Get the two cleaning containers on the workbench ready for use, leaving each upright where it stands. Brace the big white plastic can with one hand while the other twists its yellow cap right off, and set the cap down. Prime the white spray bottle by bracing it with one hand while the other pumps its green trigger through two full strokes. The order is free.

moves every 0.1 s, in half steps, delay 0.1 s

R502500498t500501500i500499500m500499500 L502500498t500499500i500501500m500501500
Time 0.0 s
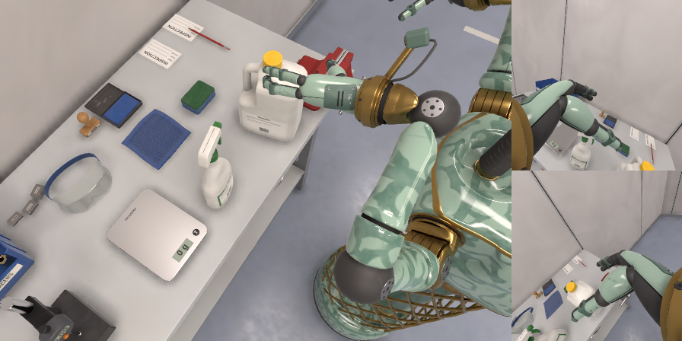C564 R563626391413547489504530595081t513490603i518589604m503590605e632630403 L515612341470548582595512528080t513510603i518411604m503411605e532624269

R492508492t500506502i500496501m500498500 L494514494500502500500t500495501i500503501m500502500
R474520486502496502500t501526504i499484504m500490501 L482536490500504500500t500485504i500510503m500506501
R454534479504494502500t500502501i500498501m500497500 L468558484500506498500t500501500i500500501m500501500
R440544471504492504500t500496499 L458576479500510498500t500504499
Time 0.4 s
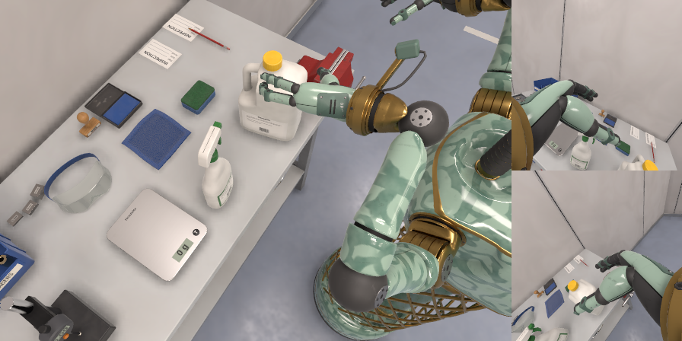C564 R559629390412547488502529596067t513503606i517580607m503584606e631630404 L512617341472548583596512526074t513502605i518417606m503414606e530627267

R434550467506488506500 L452584475498514498500
R434550467508484506500i500503499 L452586475498516496500
R436550471508484506500e450504507 L456586477498518496500
R438550473508486506500e442506505 L458584479498518496500
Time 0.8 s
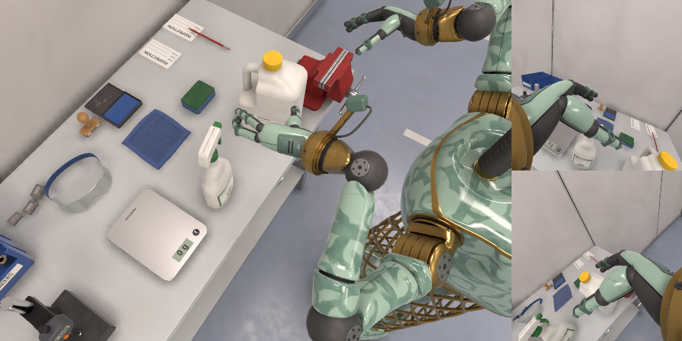C564 R544640383412545482492524597079t513494605i518584606m503586605e623629404 L501635336482549585598510515080t513509604i518414605m503413605e525641255

R440550473508486506500 L458584483498516496500
R438550473506486506500 L458586485498514498500
R438550473506488506500e424526501 L458586487498514498500
R436550475506490506500e414548505 L458586487498514496500
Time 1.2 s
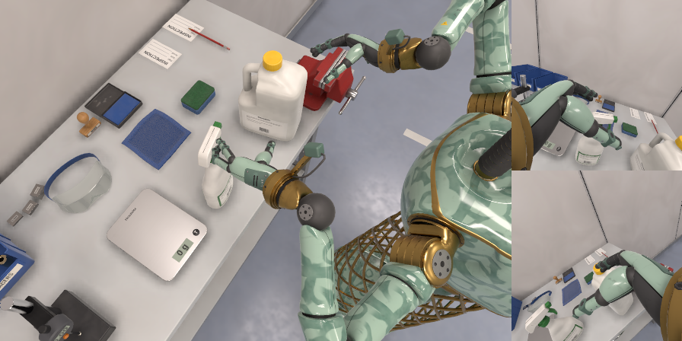C564 R529651376413542475481518597078t513494604i517583606m503586605e611630404 L491655332494550586600508503080t513509604i518414605m503412605e527656245

R436550475506488506500e418554501 L456588489498514496500
R436550475506488506500e430548495 L458588491498514498500
R438550475506488506500e438544487 L460586493498514498500
R438550475508488506500e442552485 L462586497498516498500
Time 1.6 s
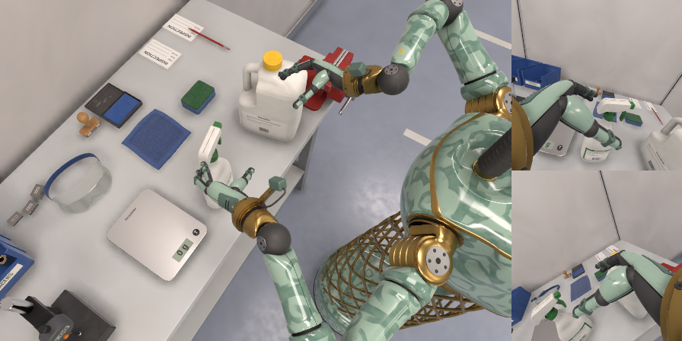C564 R513662370414540469472513595078t513493604i517583606m503586605e594640404 L481674330505551586600505491080t513509604i518414605m503412605e529663242

R442546477508486506500e448556485 L464584501498520498500
R446544479508486506500e458548485 L466578504496520498500
R446542481508486506500e462552483 L466576508496518498500e469528542
R442544479508486506500e460558477 L468580514498520498500e463552551
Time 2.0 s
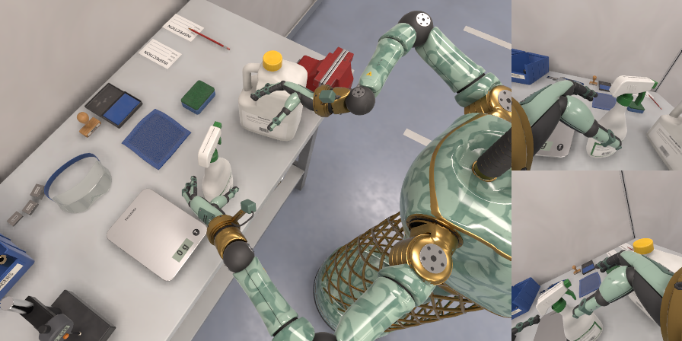C564 R500673364416539463462506592078t513493604i517583606m503586605e583651401 L473693330518553583597502477080t513509604i518414605m503412605e525665246

R442546479506488506500 L472580518500520498500e469566556
R454538483504492506500 L480566516500514500500e479568552
R470524488504496504500 L488548508498508500500e495564540
R490508496 L498524500e496540526
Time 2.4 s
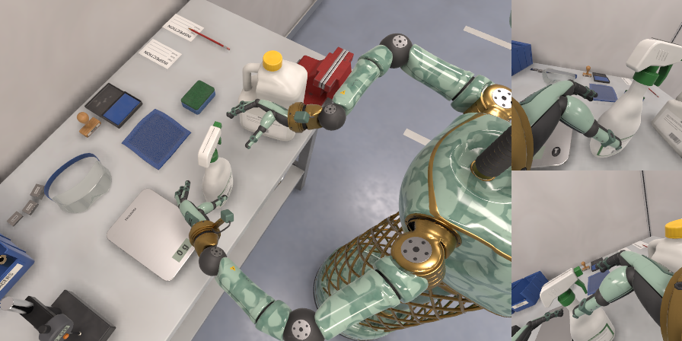C564 R488682359418538457454501589078t513493604i517583606m503586605e575661395 L466709333530553580594501465080t513509604i518414605m503412605e519677256

R504500500 Le500516512
R508498502500500500500 L508496500
hold
L506502506t500492501i500503500m500505500
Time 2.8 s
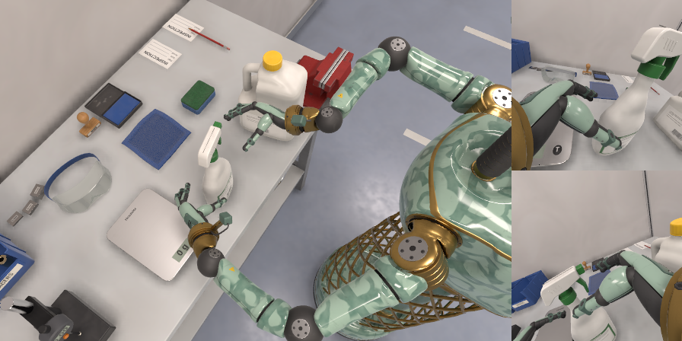C564 R487682359418538457454500589078t513493604i517583606m503586605e574661394 L466710333530553579593500464080t513509604i518414605m503412605e520682257

L512512522i500503500
L518520534i500502500m500505500
L523522538500502500500t500496500i500499499m500505500
L522522534t500496500m500505500
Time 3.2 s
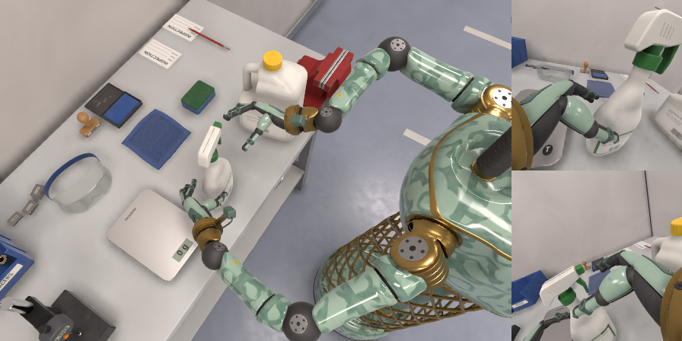C564 R487682359418538457454500589078t513493604i517583606m503586605e574662394 L468714338530553579593500464069t513501605i518420607m504418605e519683259

L518516528t500496500i500497498m500505500
R504498500 L514510520t500496500i500492498m500505500
L512506514t500496500m500505500
L508506510t500496500m500505500
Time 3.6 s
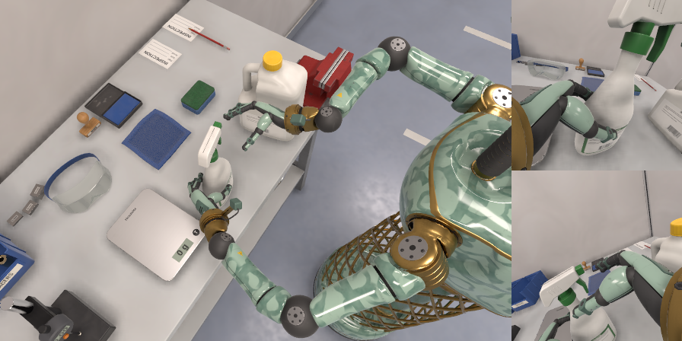C564 R487682359418538457454500589078t513493604i517583606m503586605e574661394 L471717343531553579593500464063t513497605i517418606m504424605e519685262

Lt500496500m499500500
Lt500496500m500499500
Lt500496500
Lt500496500
hold
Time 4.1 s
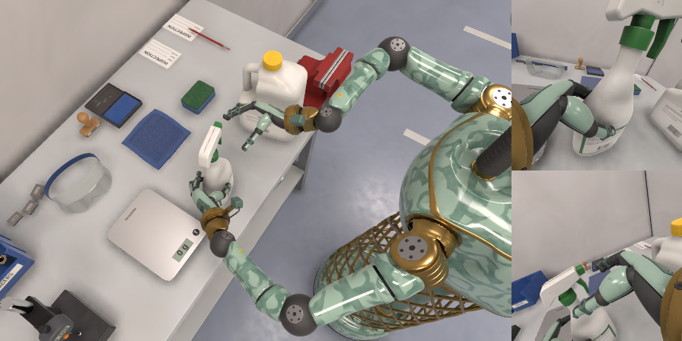C564 R487682359418538457454500589078t513493604i517583606m503586605e574661394 L471718344531553579593500464060t513492605i518413605m503424605e519686263

Lt500497500
Lt500494500i500505502m500503500
Lt501482498i500512503m500507500
Lt502472493i500519503m500511499
Lt502473493i499517502
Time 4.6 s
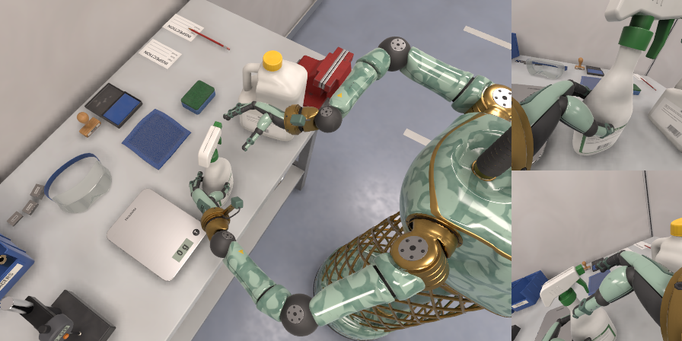C564 R487682359418538457454500589078t513493604i517583606m503586605e574661394 L471718344531553579593500464054t513488605i518418606m503424605e519686263

Lt502473492i499515501m500515498
hold
Lt502473492i500512500e502516510
L506492500
L506486500
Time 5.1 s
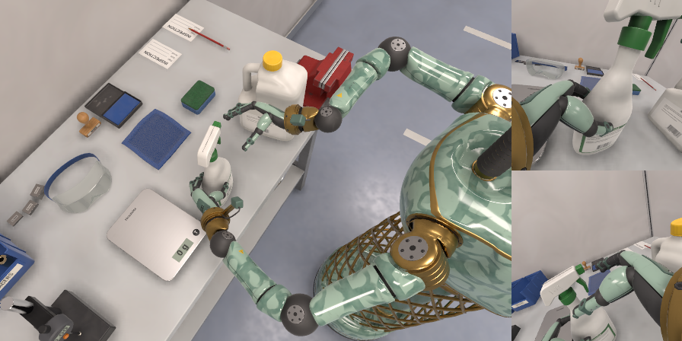C564 R487682359418538457454500589078t513493604i517583606m503586605e574662394 L471718344531553579593500464049t513486604i517425607m503425605e519687263

L506482500500492500500
L508480500500478500500
L510484498500474502500e494466488
L514486498502478502500
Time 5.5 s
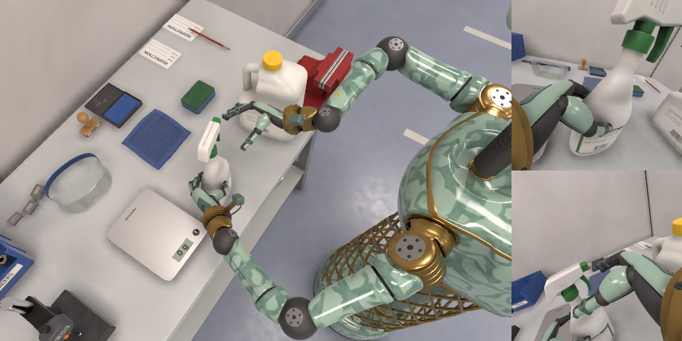C564 R486682359418538457454500589078t513493604i517583606m503586605e574661394 L471717344525554581596499471049t511486604i517424607m502424606e519683260

L518488502502482498500
L518490506502480498500e506520500
L516496506500474500500
L512498504500470502500
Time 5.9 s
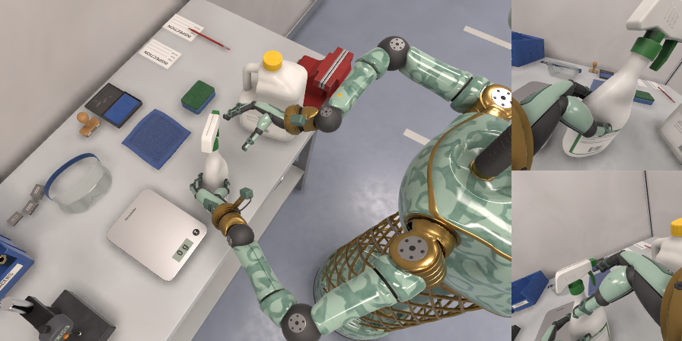C564 R487682359418538457454500589078t513493604i517583606m503586605e574661394 L472715344512553584599499486049t510486604i517424607m502424605e520683258

L510500500502470502500
L510502500502472500500t506473493
L508506500500474500500e500516516
L506510500500482502500e496506514
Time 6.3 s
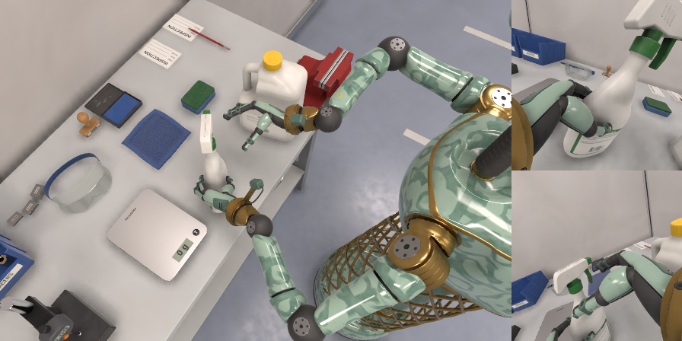C564 R487682359418538457454500589078t513493604i517583606m503586605e574661394 L473716345493553584600500508049t512486604i517424607m502424605e523691259

L504516502e498504510
L504514502
Lt502473492i499512501
hold
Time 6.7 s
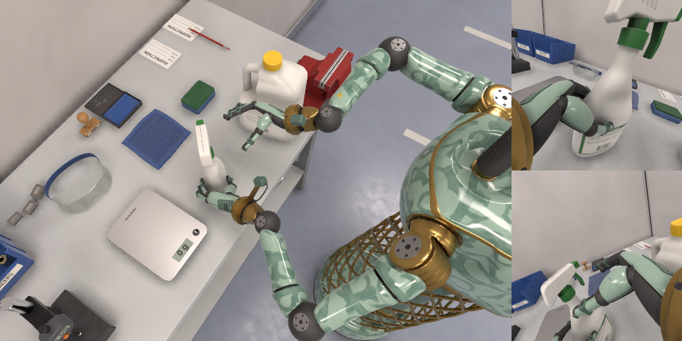C564 R487682359418538457454500589078t513493604i517583606m503586605e574661394 L473718345486553584599501516049t514486605i518423607m503424606e523691260

hold
R500502500i500503499m500499500
R484510490t500504501i500502500 Lt500474493i499513501
R466516480t500516502i500494501m500494500
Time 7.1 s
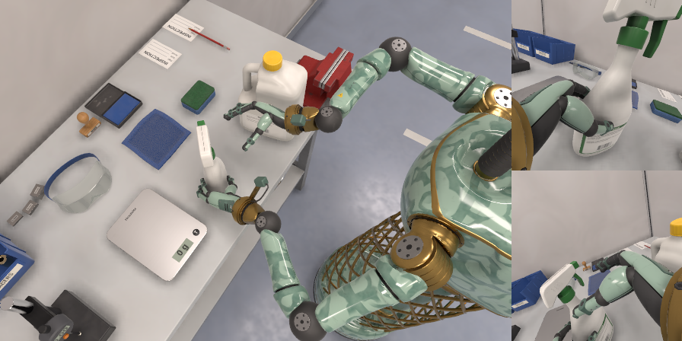C564 R487682359418538457454500589078t513493604i517583606m503586605e574662394 L473718345486553584599501516049t514485604i517423607m503424606e522692260

R458520479t500504501i500499500m500499500
R458520479t500515501i500492501m500494500
R466518480t500492498i500503499m500502500
R472516484
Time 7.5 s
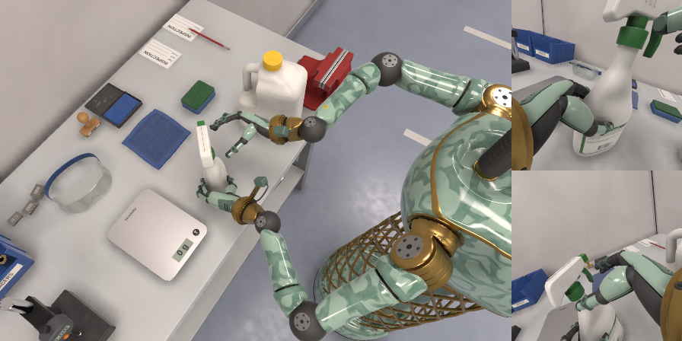C564 R477686355418538457454500589066t513503606i517580606m503582605e568665385 L473718345486553584599501516049t514486605i517423607m503424606e522692260

R480510488m500503500
R486508490
R492506494
R496504496
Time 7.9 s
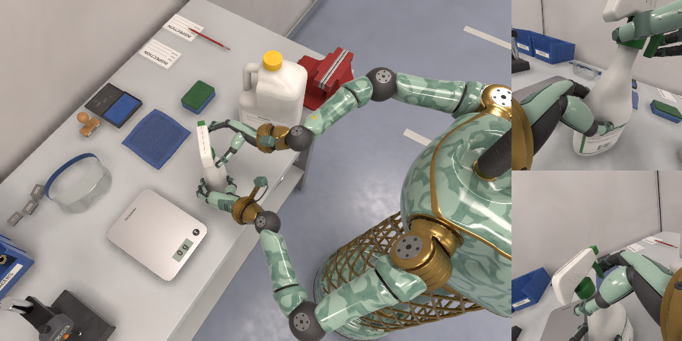C564 R471689351418538457454500589075t513496604i517583606m503583605e565667377 L473718345486553584599501516049t514486605i517423607m503424606e522692260

Lt499473492m501515497
hold
hold
R504498500
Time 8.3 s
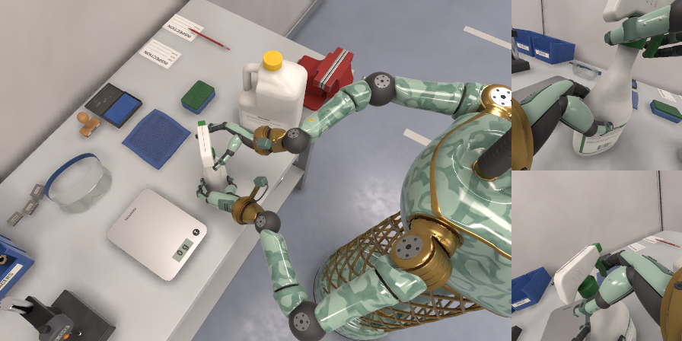C564 R470690351418538457454500589076t513495604i517584605m503583605e565668375 L473718345486553584599501516049t513486604i517423607m503424605e522692260

Rt500505500i500496500m500496500
Rt500506500m500495500
Rt500506500i500498500m500495500
Rt500505500i500503500m500495500
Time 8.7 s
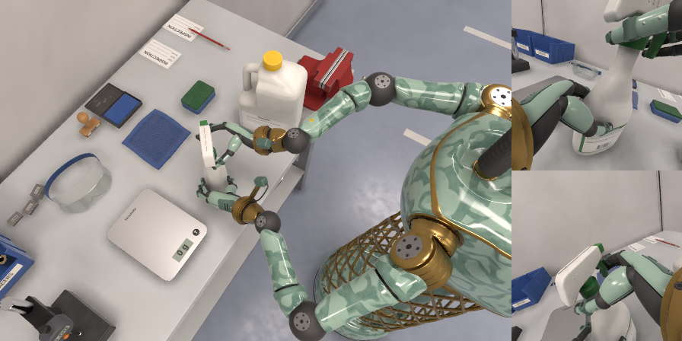C564 R470690351418538457454500589069t513499604i517581605m503580605e565668375 L473718345486553584599501516049t512486604i517423607m503424605e522692260

Rt500506500m500495500
Rt500506500m500495500
Rt500505500m500495500
Rt500505500m500495500
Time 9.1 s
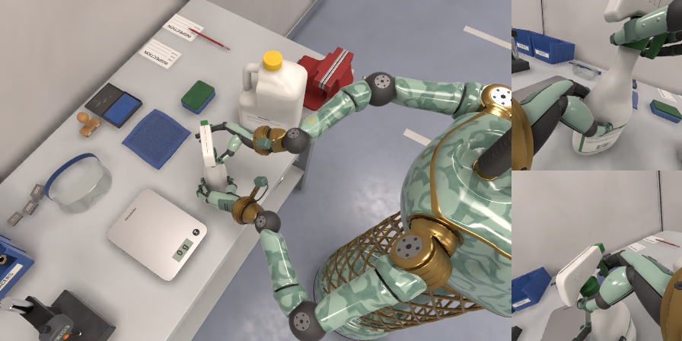C564 R470690351418538457454500589061t513505604i517584605m504575605e565668375 L473718345486553584599501516049t512486604i517423607m503424605e522692260

Rt500505500m500501500
Rt500509500i500494501m500497500
Rt502530494i500479502m500489498
Rt505547482i499465499m500480496
Rt506552475i499463496m500480494
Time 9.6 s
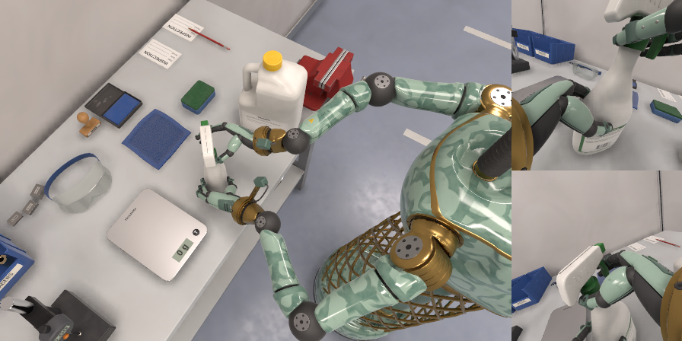C564 R470690350418538457454500589053t513510605i518580606m504572605e565668375 L473718345486553584599501516049t512486604i517423607m503424605e522692260

Rt506550472i500466494m500484495
Rt506550471i501466491m500485495
Ri501469492 Lt502474493i499511501
R506498508t506551470i500472493m500487496
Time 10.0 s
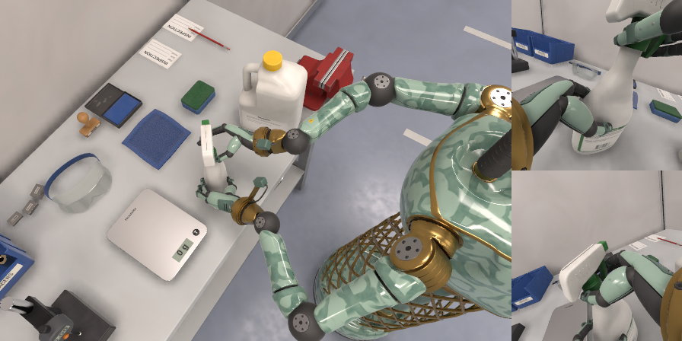C564 R470690350418538456453501588036t514515604i516568606m504561604e565668376 L473718345487553584599500515049t511485604i518424607m504424605e522691260

Rt506550471i500475494
R506498506
R506498506
R506498506t506550470i501473494
R506498506 Lt504474493
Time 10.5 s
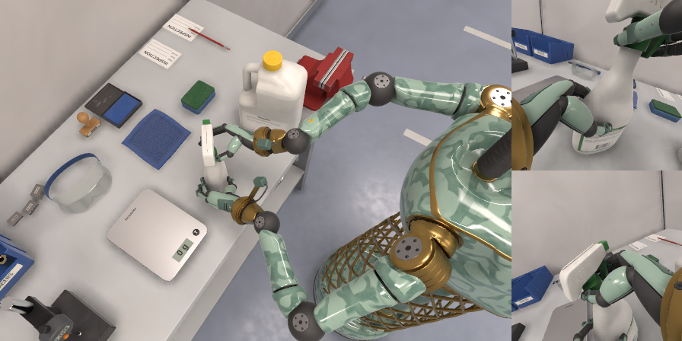C564 R470690350418537456453501588034t514517604i517567604m504560604e565668376 L473718345487553584599500515049t512486604i518423607m504424605e522691261

hold
Rt505549471
hold
R508498504
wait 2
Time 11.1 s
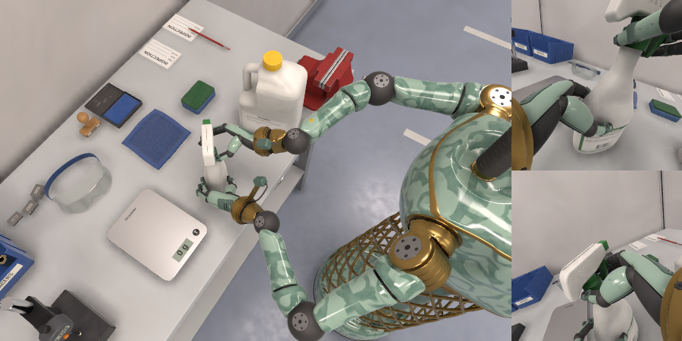C564 R470690350418537456453501588034t513517604i517567604m504560604e565668376 L473718345487553584599500515049t512486604i518423607m504424605e522691261

R506498502
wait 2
Rt502529490i500486499m500494498
Rt501500500i500499500m500499500
Rt500499500i500501500m500501500
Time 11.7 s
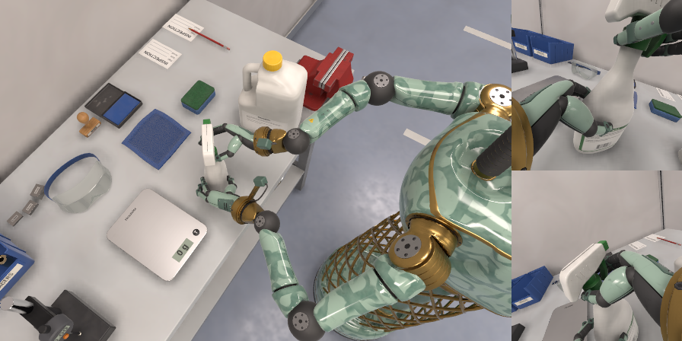C564 R470690350418537456453501588036t513516604i517568604m504560604e565668376 L473718345487553584599501515049t513486604i518423607m504424605e522691260

Rt500499500i500502500m500502500
Rt500501499i500502500m500502499
Rt500496499i500505501m500505500
Rt500488499i500514500m500515500 L502502500500498498500
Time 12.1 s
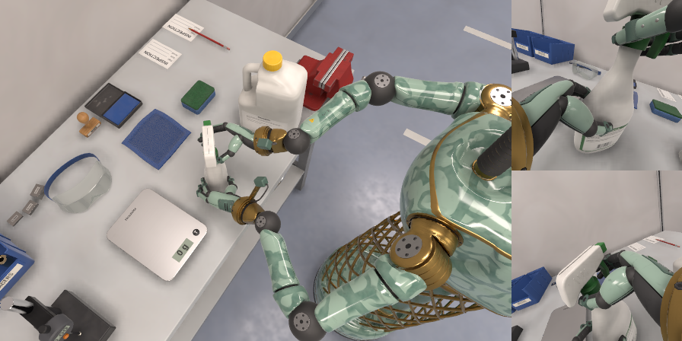C564 R470690350418538457454500589050t513508604i517574604m504567605e565668375 L473718345486553584599501516049t513486604i518424607m504424605e523691260

Rt500486499i500515499m500518500 Lt504473493i499511500
Rt500491500i500513497m499517499
Rt500499501i500506498m500504500 L504502498
Ri501500500m500497500
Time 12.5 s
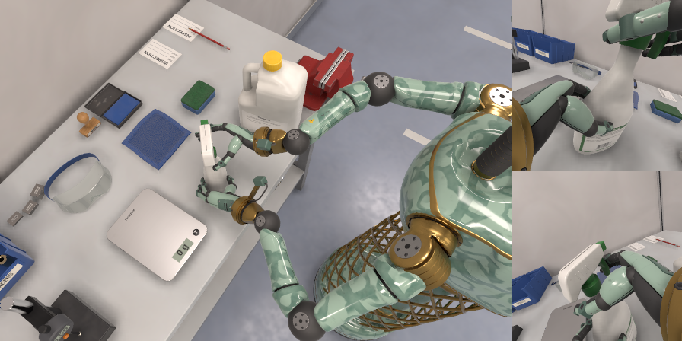C564 R470690350418538457454500589080t513496604i517591603m503586605e565668375 L473718345486553584599500516049t514486605i518425607m504424605e522691260

Ri500494503m500494501
Ri500492502
Rt500501500i500491502
Ri500492501
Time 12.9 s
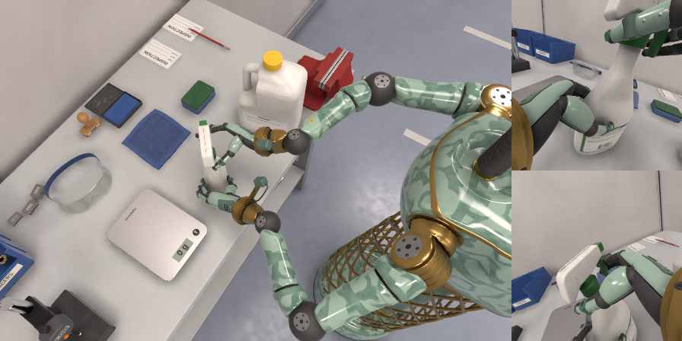C564 R470690350418538458454500589073t513498605i518586605m503581605e565668375 L473718345486553584599500516049t515486605i517424607m504425605e523692260

Ri500494500 Lt501473493
Rt500503500i500498500m500496500
Rt500505500i499500500m500495500
Rm500495500
Rt500504500i500500501m500501500
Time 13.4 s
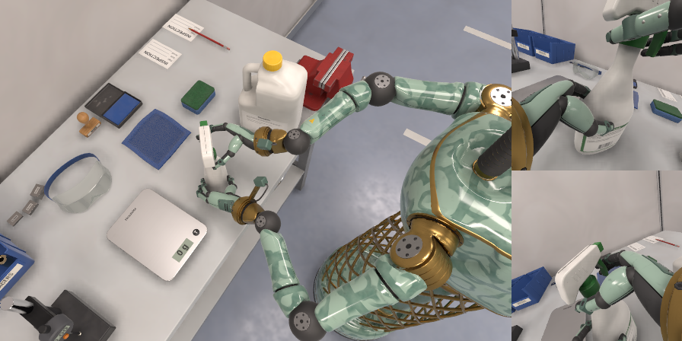C564 R470690350418538457454500589065t513502605i518582605m503577605e565668375 L473718345486553584599500516049t515486605i517424607m504425605e522691260

Rt500504500m500501500 Lt500473493m500514498
Rt500504500
Rt500504500i500499500
Rt500504500i499500500
Rt500504500
Rt500504500
Ri500499500
Rt500508500i500493502m500497500
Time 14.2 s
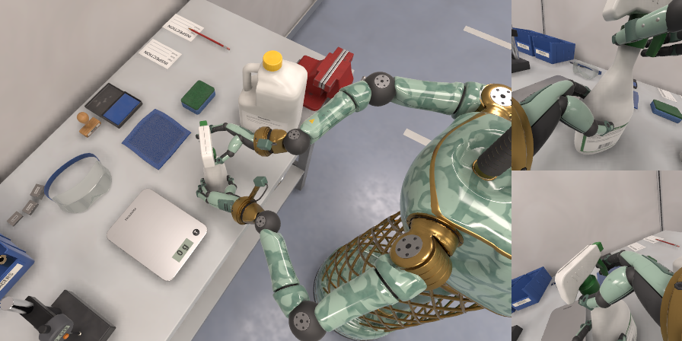C564 R470690350418538457454500589059t513510605i518585605m503579605e565668375 L473718345486553584599500516049t514486605i517424607m504425605e522691260

Rt502529493i500477502m500489499
Rt505546481i499463499m500481497 Lt499473493i500510501
Rt506550475i499460496m500480496
Rt506548473i500465494m500484496
Rt506548471i501463490m500483495
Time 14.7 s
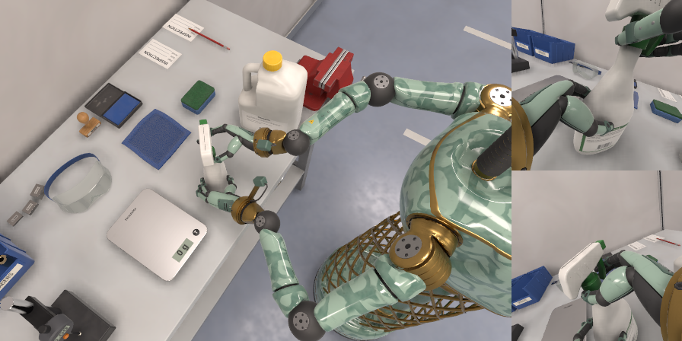C564 R470690350418538457454501589041t514518604i516574606m503569605e565668375 L473718345486553584599500516049t514486605i518423607m504424605e522692260

Ri501465491
Rt506550469i501468492m500485496
Ri500472494
hold
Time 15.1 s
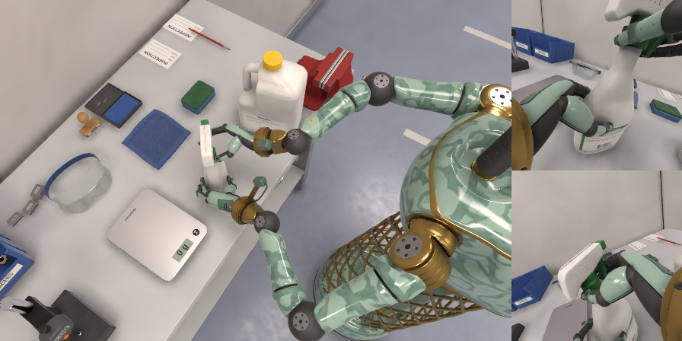C564 R470690350418538456453501588038t514517604i517569604m503566605e565668375 L473718345487553584599500516049t513486604i518423607m504424605e522691260

hold
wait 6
Rt502529490i501484499m500493499
Rt500499500i500499500m500499500
Rt500499500i500501500m500501500
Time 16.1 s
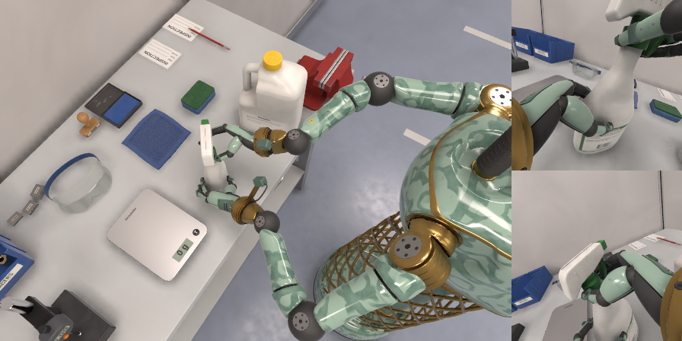C564 R470690350418537456453501588038t513518604i516570604m503566605e565668375 L473718345487553584599500515049t513486605i518423607m504424605e522691260

Rt500499500i500502500m500503500
Rt501502499i500501500m500502499
Rt501496499i500505501m500505500
Rt501486499i501513500m500514500
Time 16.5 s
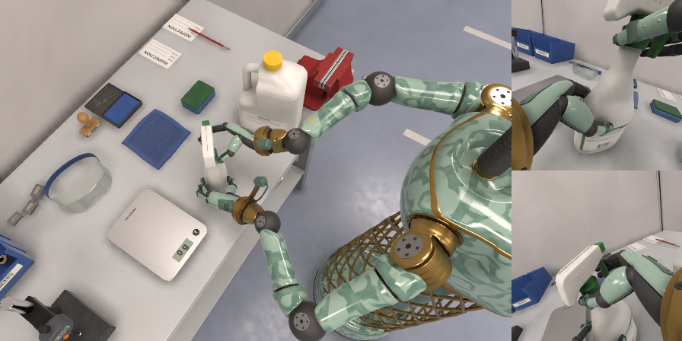C564 R470690350418538457454500589051t512509605i516576604m503571605e565668375 L473718345486553584599500516049t513486605i518423607m504424605e522691260

Rt501484499i502513499m501518499
Rt500490500i502510497m501513499
Rt499498500m500501500
Rt499502501i501500501m500493501
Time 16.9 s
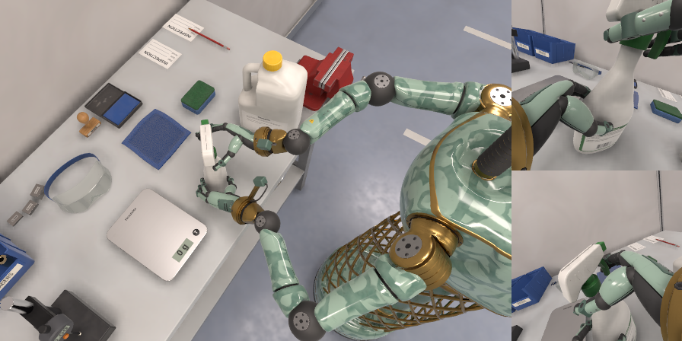C564 R470690350418538457454500589081t513495604i518590603m504588605e565668375 L473718345486553584599500516049t513486605i518423607m504424605e522691260

Ri500495503
Rt500502500i500492503m500496500
Ri499492502
Ri499492501
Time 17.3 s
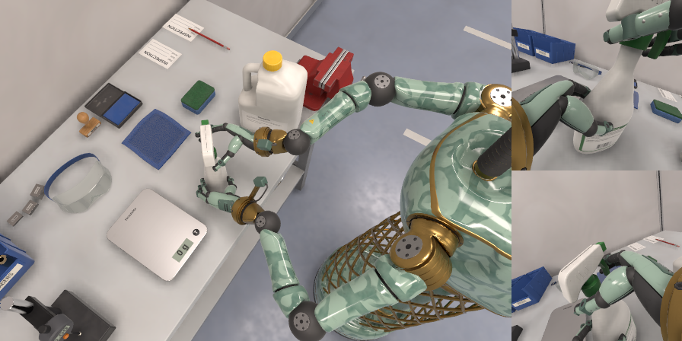C564 R470690350418538458454500589075t512497605i518588604m504581606e565668375 L473718345486553584599500516049t513486605i518423607m504424605e522691260

Rt500493499i499501500m500507500
Ri499503500
Ri500504500
hold
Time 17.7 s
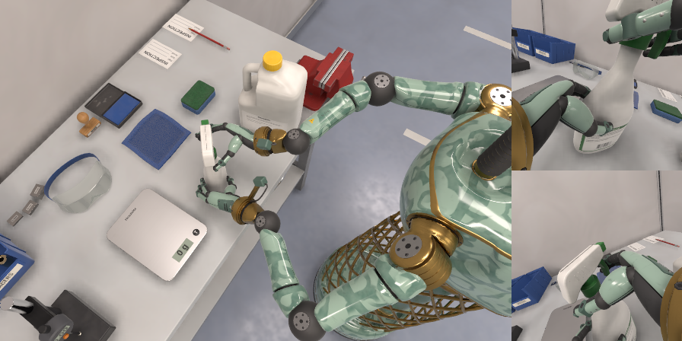C564 R470690350418538457454500589081t512493604i518589604m503586605e565668375 L473718345486553584599500516049t513486605i518423607m504424605e522691260

hold
Ri499499500
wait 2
Lt502474493m499515498
Ri500499500
hold
Ri500498500
Ri500499501
Ri500500501
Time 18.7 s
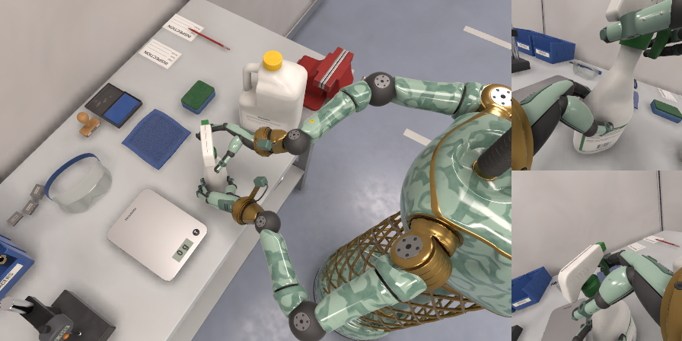C564 R470690350418538457454500589081t512491603i517587604m503588605e565668375 L473718345486553584599500516049t513486605i518423607m504424605e522692260

Ri501501500
hold
hold
Ri500499500
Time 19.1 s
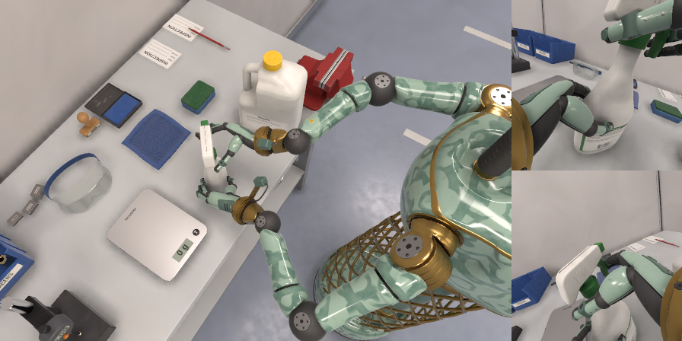C564 R470690350418538458454500589081t512491603i518588605m503588605e565668375 L473718345486553584599500516049t514486605i518423607m504424605e522691260

Ri499500500
R504500500
R510496506
R522492514i499501500
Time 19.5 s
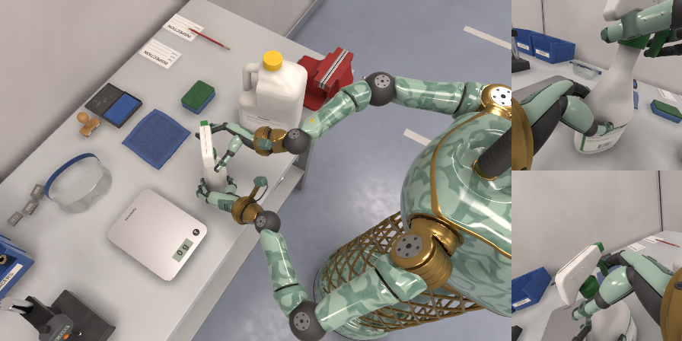C564 R471690351418538457454500589081t512491603i518588605m503588605e565668375 L473718345486553584599500516049t514486605i518423607m504424605e522691260

R536484519
R548478525i499500500
R558474531i500499500
R564472533 Lt500474493i500510501
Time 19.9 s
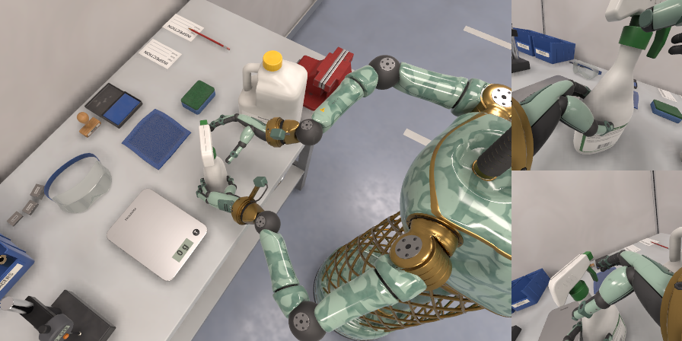C564 R478686355418538457454500589081t512491603i517588605m503588605e568665384 L473718345486553584599500516049t514486605i518423607m504424605e522692260

R552478527
R528490514
hold
hold
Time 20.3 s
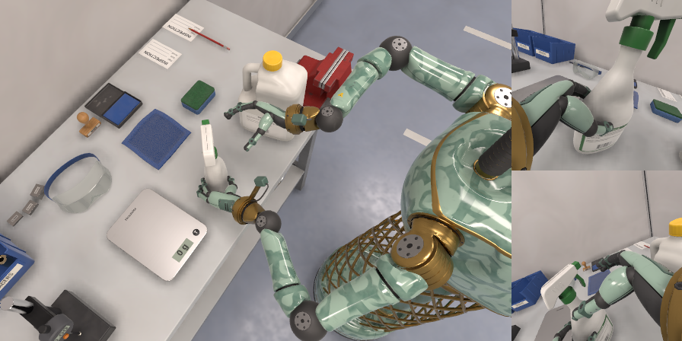C564 R487682359418538457454500589081t512491603i517587605m503588605e574661394 L473718345486553584599500516049t513486605i518423607m504424605e522692260

L502494498
L502486500500502500500
L500484500500512500500
L502482498500522500500
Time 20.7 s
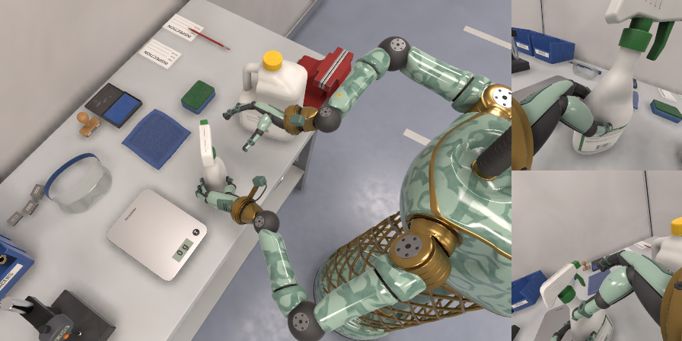C564 R486683359418538457454500589081t512491603i517587605m503588605e574661394 L472718345488553584599500514049t511486604i518424607m503424605e522691260

L504484496500526502500
R510496500 L506488496502528502500
L504494498502528500500
L502496498500526500500t506474493
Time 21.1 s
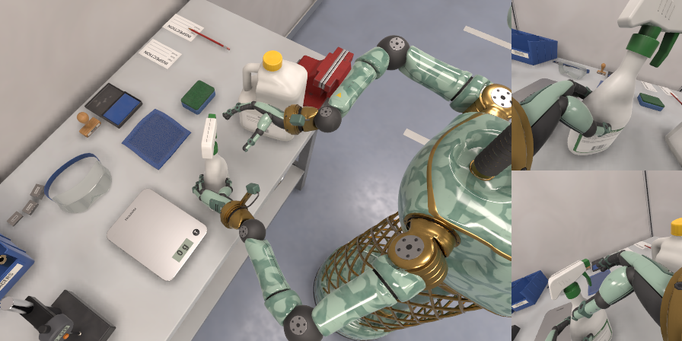C564 R487682359418538457454500589081t512491603i517587605m503588605e574661394 L472716344505553585600499494049t510485604i518423607m502424605e521685258

L502500498500522502500
L504502502502516500500
L506504500500512500500
L506508498
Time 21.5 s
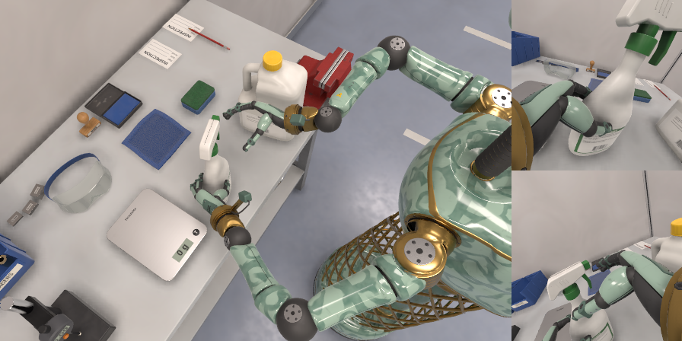C564 R486682359418538458454500589081t512491603i517587605m503588605e574661394 L471717344518552583598500479049t512486604i518423607m502424605e517676260

L508514500
L510512502
hold
hold
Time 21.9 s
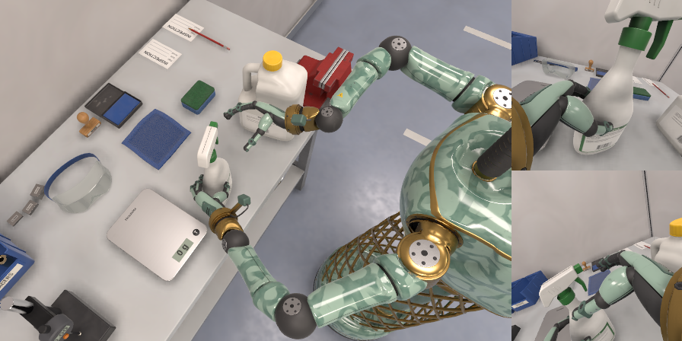C564 R487682359418538458454500589081t512491603i517587605m503588605e574661394 L471718343519553583597501477049t513486605i518423607m503424605e516673262

hold
R502480504t500508501i500495501m500496500 Lt502480496i499507501m500511499
R504456506i500493501m500495500 Lt500493499i500502500m500504500
R508434508m500495500 Lt499501500i500499500m500499500
